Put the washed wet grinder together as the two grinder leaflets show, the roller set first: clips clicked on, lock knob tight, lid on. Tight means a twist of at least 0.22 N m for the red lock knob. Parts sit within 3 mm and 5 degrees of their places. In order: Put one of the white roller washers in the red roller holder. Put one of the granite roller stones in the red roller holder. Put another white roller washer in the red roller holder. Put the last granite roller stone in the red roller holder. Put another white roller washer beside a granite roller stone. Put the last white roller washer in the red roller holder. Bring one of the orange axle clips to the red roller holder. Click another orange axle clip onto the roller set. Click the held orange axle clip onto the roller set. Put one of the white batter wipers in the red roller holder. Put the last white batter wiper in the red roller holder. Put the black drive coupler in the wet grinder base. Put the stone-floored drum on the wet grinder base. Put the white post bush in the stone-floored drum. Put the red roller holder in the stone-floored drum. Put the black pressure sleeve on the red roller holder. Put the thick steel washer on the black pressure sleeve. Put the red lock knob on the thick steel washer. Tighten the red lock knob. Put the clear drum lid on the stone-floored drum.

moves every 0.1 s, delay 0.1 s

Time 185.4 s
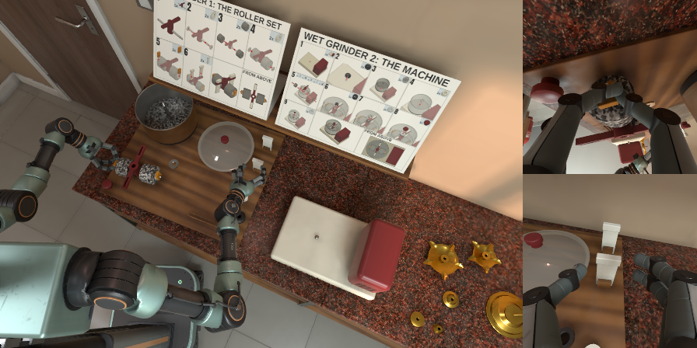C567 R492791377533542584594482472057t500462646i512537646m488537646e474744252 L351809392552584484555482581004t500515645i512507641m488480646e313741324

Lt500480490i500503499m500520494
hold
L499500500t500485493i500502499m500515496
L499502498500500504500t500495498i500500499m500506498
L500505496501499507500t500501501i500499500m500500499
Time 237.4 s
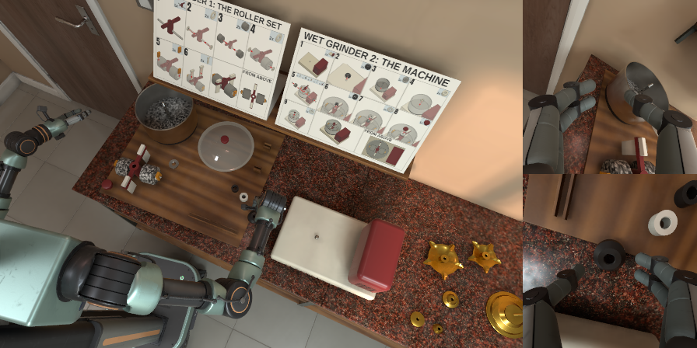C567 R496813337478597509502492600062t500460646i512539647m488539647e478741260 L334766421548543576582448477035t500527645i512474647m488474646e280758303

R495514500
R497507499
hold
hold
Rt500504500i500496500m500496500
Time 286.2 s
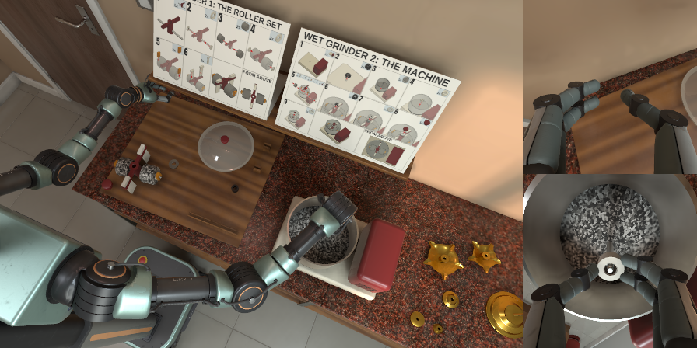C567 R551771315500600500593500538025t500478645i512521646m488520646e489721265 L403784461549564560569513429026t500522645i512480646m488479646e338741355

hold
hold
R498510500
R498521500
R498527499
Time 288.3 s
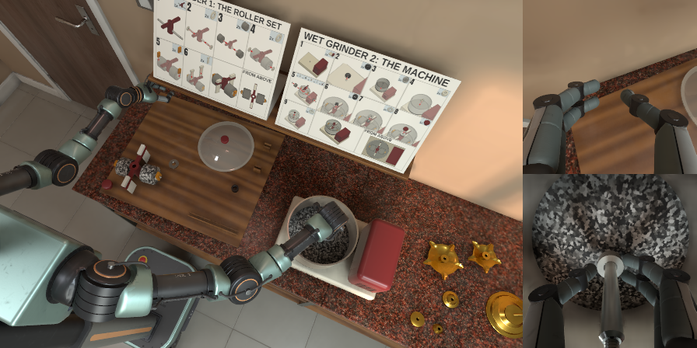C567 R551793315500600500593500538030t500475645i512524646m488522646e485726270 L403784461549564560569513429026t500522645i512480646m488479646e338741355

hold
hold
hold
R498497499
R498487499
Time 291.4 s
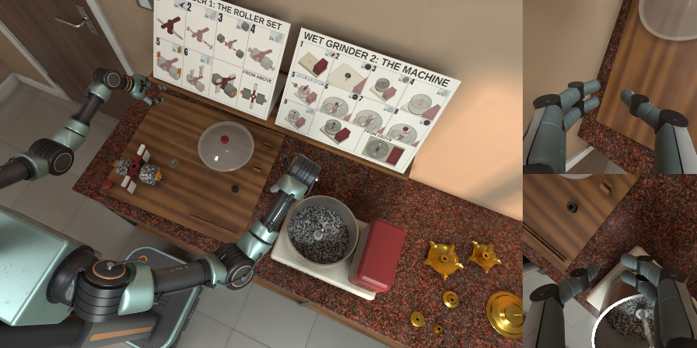C567 R516765350482597515592510539028t500477645i512522647m488521646e480730280 L399778453553579531486544412026t500522645i512480646m488479646e335736362

R454504528503502507500 L493491490506528508500
R454504528503502507500 L493491490506528508500
R453504527502502507500 L493491489506529507500
R453503527501502506500 L493491488505528506500
R454503526501502505500 L493492489504525505500
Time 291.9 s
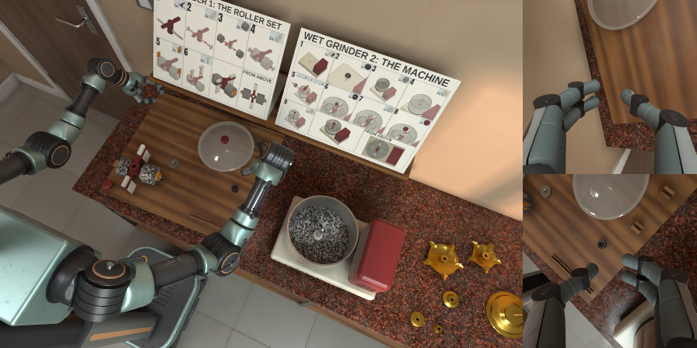C567 R491767366470593521591521536028t500477646i512522646m488522646e469738289 L396774448552585513438548438026t500522645i512480646m488479646e334732367

R454503525501502506500 L494494491503522504500
R452503525501503506500 L495494492502517503500
R453502525501503506500 L496495494501511502500
R453501524501503506500 L497497496501506501500
R454501523500503505500
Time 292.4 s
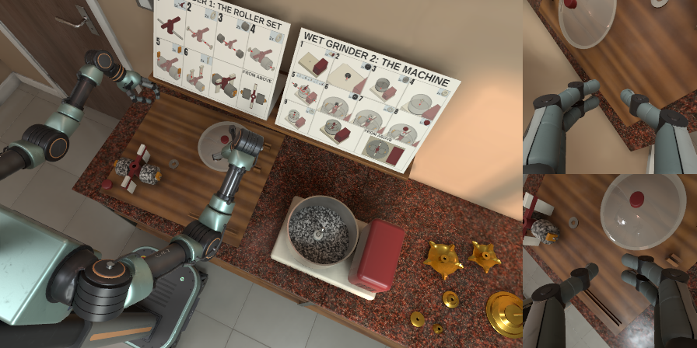C567 R466769381461589524589531533028t500477646i512522646m488522646e454743299 L394771443548588499417545468026t500522645i512480646m488479646e334727370

R458501520500502505500
R464500517500502505500
R473500512500502503500 L500499499
R481500508501501502500
R490499503
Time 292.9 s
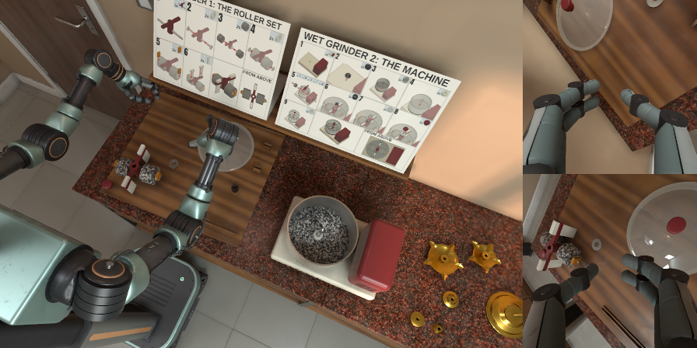C567 R445770391455586525588538528028t500477646i512522646m488522646e440745307 L393771443548588499416545469026t500522645i512480646m488479646e334727370

hold
hold
hold
hold
hold
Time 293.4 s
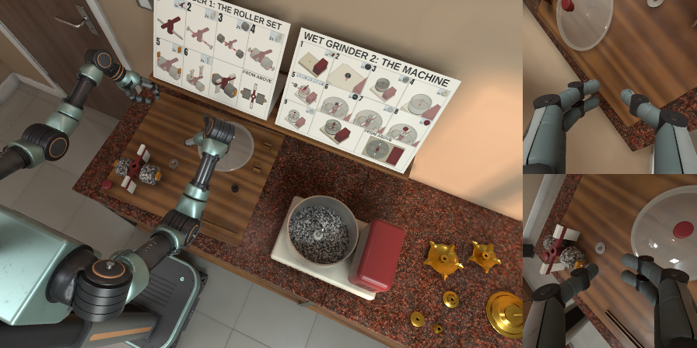C567 R442770392454585526588539529028t500477646i512522646m488522646e439745307 L393771443548588499416545469026t500522645i512480646m488479646e334727370

R501500499
hold
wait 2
B499502499
B495507495
B490515490
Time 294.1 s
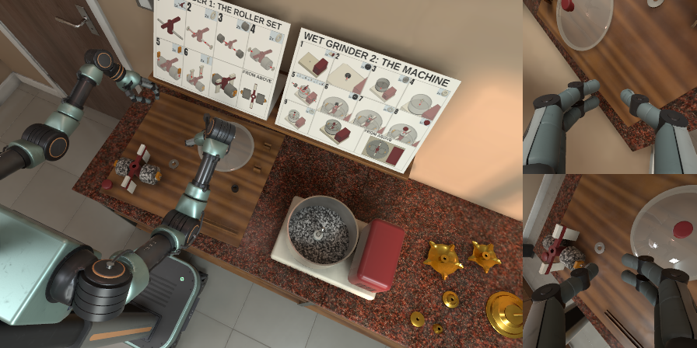C567 R443770392454585526588539528028t500477646i512522646m488522646e439745307 L393771443548588499416545469026t500522645i512480646m488479646e334727370

L497498498500500499500 B485523484
B480530479
B476537475
B472543472
B469548468
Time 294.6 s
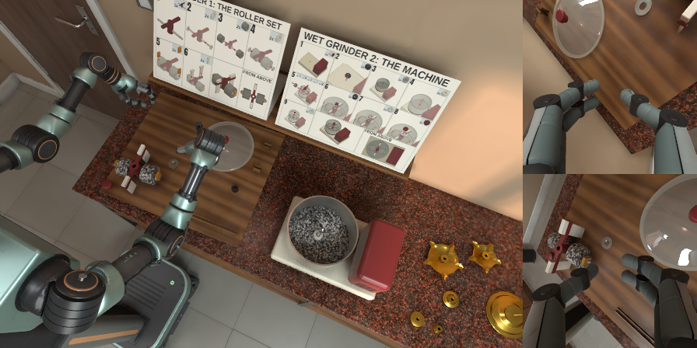C567 R435770383456585529589539523028t500477646i512522646m488522646e425745299 L389771437548588496415546475026t500522645i512480646m488479646e325728369

B467551465
B466554463
B465557462
B465557462
B464557461
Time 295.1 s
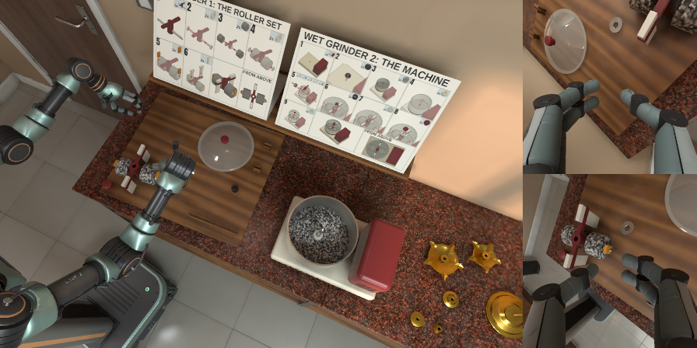C567 R415770367460585535592539510028t500477646i512522646m488522646e395745285 L377771427547588489412546486026t500522645i512480646m488479646e305727368

B465555462
B467552464
B469549467
R500499499 B472544471
B475539474
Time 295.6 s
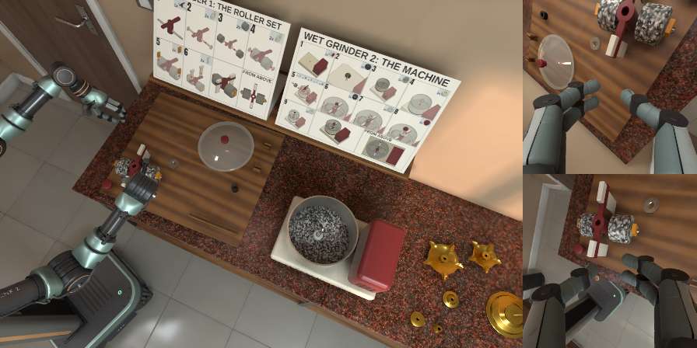C567 R393770354465585540592539497028t500477646i512522646m488522646e362745275 L364771418545587483411546499026t500522645i512480646m488479646e284727370

B479533477
B484524483
B488517488
B493510493
hold
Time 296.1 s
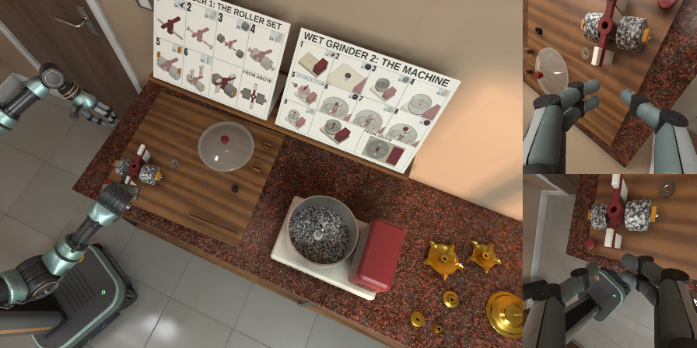C567 R380770348469585542592539490028t500477646i512522646m488522646e343745272 L356771415544587479411546506026t500522645i512480646m488479646e273727372

hold
hold
hold
hold
hold
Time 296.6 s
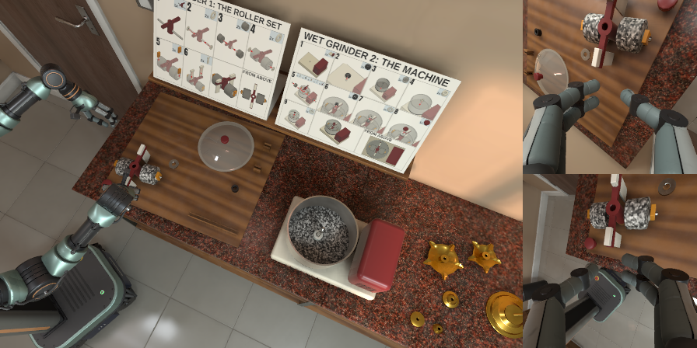C567 R381770348469585543592539490028t500477646i512522646m488522646e342745272 L357771414543588479411545506026t500522645i512480646m488479646e272727373

hold
hold
hold
hold
R499500499 L499500499
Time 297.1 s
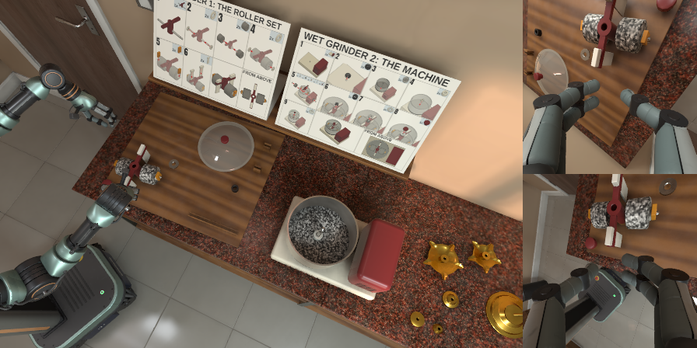C567 R380770348469585543592539490028t500477646i512522646m488522646e342745272 L356771414544588479411546506026t500522645i512480646m488479646e272727373

R499504499e501504501 L498504499e501503501
R499512499e501512501 L498511499e501511501
R499519499e501518501 L499519499e501516501
R499524499e500520500 L500524499e501518501
R499524500e500520501 L499523499e501518501
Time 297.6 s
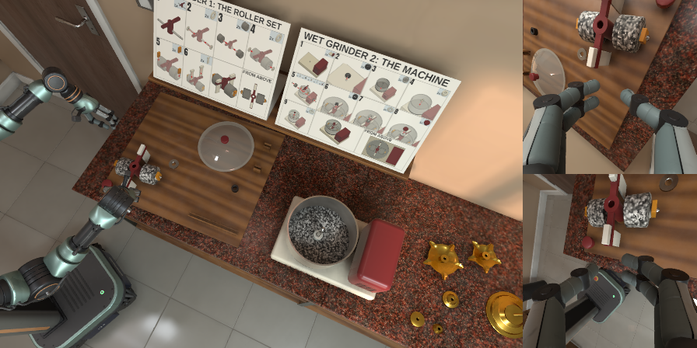C567 R380776348469585543592539490028t500477646i512522646m488522646e342750272 L356777414544588479411546506026t500522645i512480646m488479646e272732373

R499520500e501519501 L499520499e501518501
R499518499e502519501 L499519499e501518501
R499518499e502519501 L499518499e501518501
R500518499e502518501 L499518499e501518501
R500520499e501519501 L499519499e501518501
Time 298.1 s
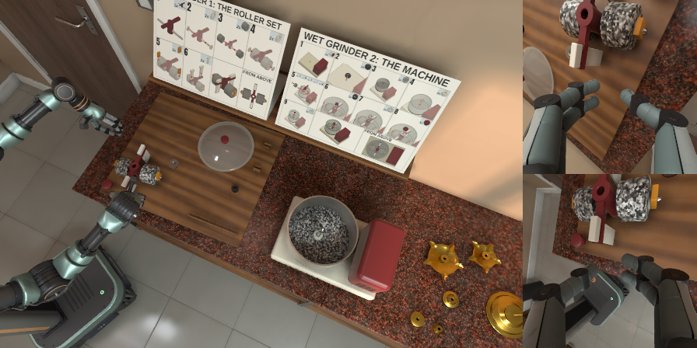C567 R380788348469585543592539490028t500477646i512522646m488522646e342762272 L356789414544588479411546506026t500522645i512480646m488479646e272744372

R499519499e501519501 L499519499e501518501
R499517499e501519502 L499517499e501518501
R499512500e502517502 L499511499e502516501
L499503499
hold
